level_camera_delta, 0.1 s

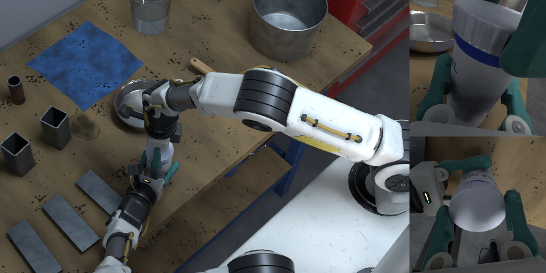R 3 1290 787, 0 100 0, 15 0 99, 61. L 6 1353 793, 38 9 92, 93 0 -38, 57. Camera 1421, 7 84 54, 100 -8 0

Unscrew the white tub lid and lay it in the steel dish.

R501500501500443501490 L500501500500500500490
